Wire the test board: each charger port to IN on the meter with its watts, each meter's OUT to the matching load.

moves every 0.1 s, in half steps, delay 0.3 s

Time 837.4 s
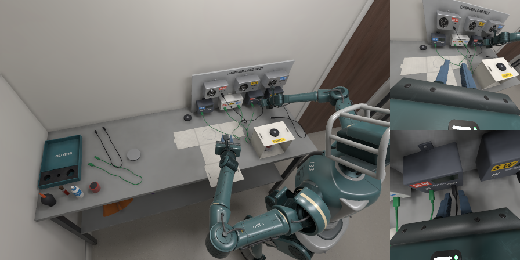C552 R621767523481576562596500528020e694692465 L544715412508538592600500491027e525684288

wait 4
R498502500
hold
hold
hold
R502494500
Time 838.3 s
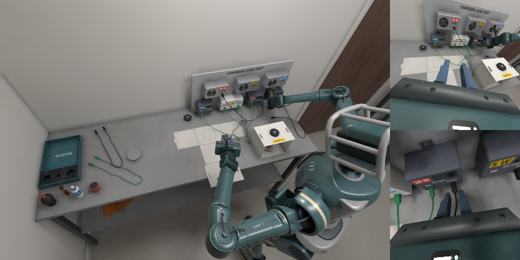C552 R621767522482577562596500528020e694692465 L544715412508538592600500491027e525684288

R504490497500496500504
R511488494500490500500
R519490490500482500508
R526496485500474500500
R529502482500468500500
R533506480500464500500
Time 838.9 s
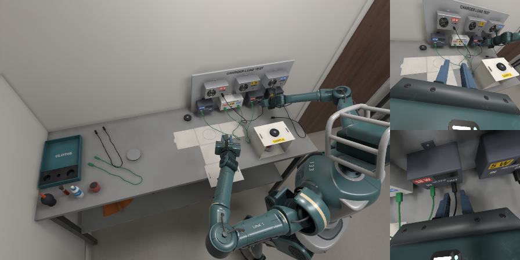C552 R623765521479577561594500533028e699691464 L544715412508538592600500491027e525684288

R532504478498464500500e567512477
R534504477498464498500e561516477
R535504479500462498503e554512476
R535504479500462500500e550508474
R534502477500462500500e550510472
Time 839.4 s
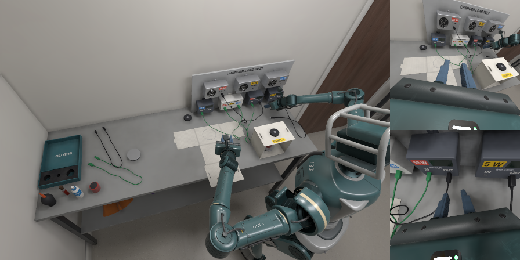C552 R631765516461577551580500560028e716693459 L544715412508538592600500491027e525684288

R534502477500462500500
R534504477500462500500
R535508479500462500500
R533510480498460500500
R529512480498462500500
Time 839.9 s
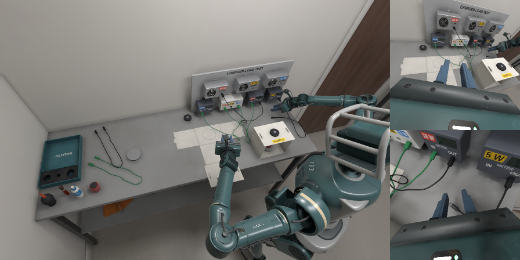C552 R640766510447577536556500583031e728695452 L544715412508538592600500491027e525684288

R525512481500466500500
R520510486500476500500
R512506490500484500500
hold
hold
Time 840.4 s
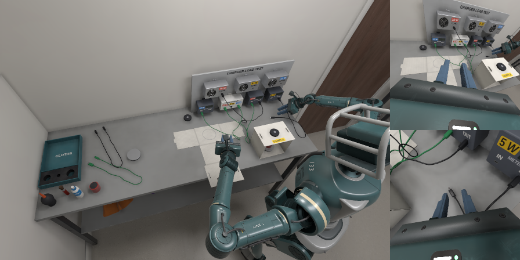C552 R648769505438577517527500596031e733697449 L544715412508538592600500491027e525684288

hold
hold
R500500500
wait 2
R492510499500502500500
R482520499500504500500
R471530499500508500500
R465534500500510500500
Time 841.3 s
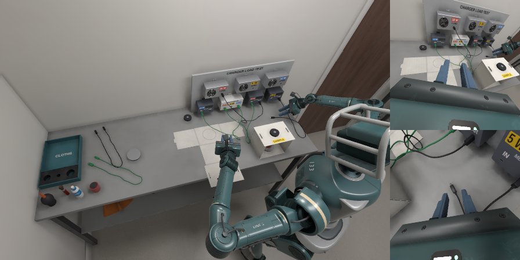C552 R649769504437577514522500597031e733698449 L544715412508538592600500491027e525684288

R471534499500508500500
R484530499500506500500
R492524501
R498520500
R500514500
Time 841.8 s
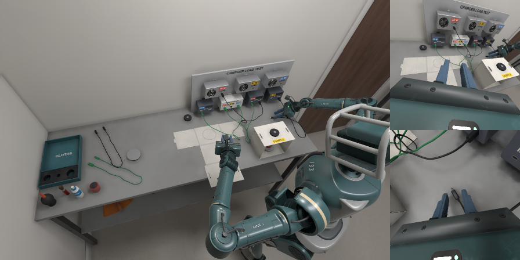C552 R642778504438577518529500596031e726699454 L543715412508538592600500491027e525684288

R500510500
hold
R500508500
hold
hold
